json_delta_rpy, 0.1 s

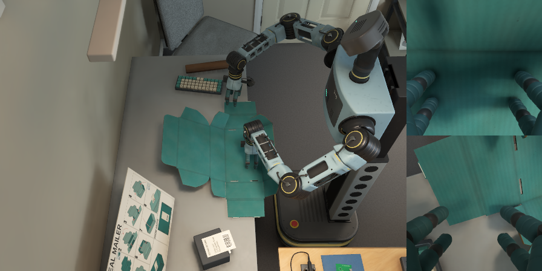R 470 -251 902, 5 13 -99, 28 95 14, 57, tips 19 -36 131, 19 37 131, -19 36 131, -19 -36 131. L 399 19 816, 1 0 -100, 0 100 0, 89, tips 18 53 131, 19 -52 131, -19 -52 131, -19 51 131. Base. Camera 530 951 2409, 4 -55 -83, -100 -1 -5

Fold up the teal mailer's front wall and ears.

{"right": {"position": {"x": 3.2, "y": 13.6, "z": 3.3}, "rotation": {"roll": -1.5, "pitch": 0.4, "yaw": 3.4}, "grip": 0.50}}
